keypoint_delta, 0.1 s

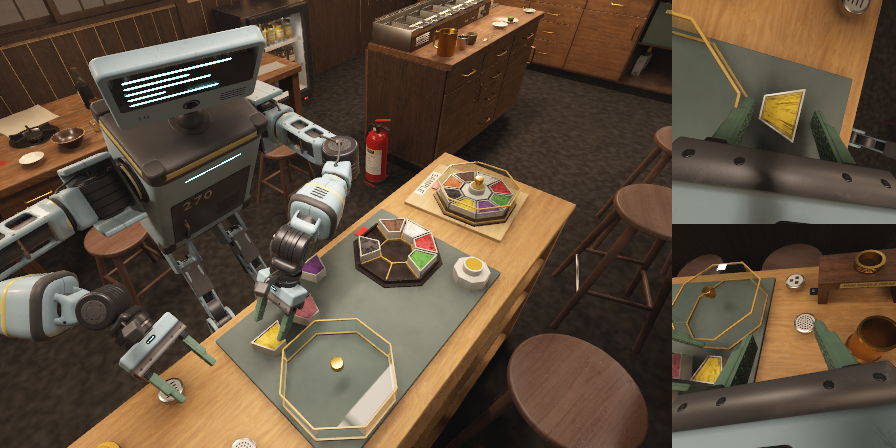R -289 688 328, 72 58 -38, -47 1 -88, 68. L -178 759 484, -32 88 -36, -75 -1 66, 68. Base. Camera 855, -3 68 73, 100 4 0

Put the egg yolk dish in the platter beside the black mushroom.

R500500500500500500500500500 L499502497498500504495500501 B500500500
